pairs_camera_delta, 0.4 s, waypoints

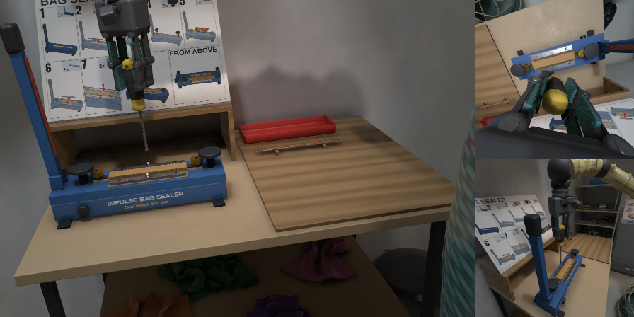R -199 -153 853, 8 91 41, -92 -9 37, 31. Base. Camera 435, -7 -92 -40

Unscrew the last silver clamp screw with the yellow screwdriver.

position x=-2 y=+2 z=+1 rotation rx=+4.0 ry=+45.6 rz=+19.9 grip=-31 | base forward=+0 left=+0 turn_left=+0.1
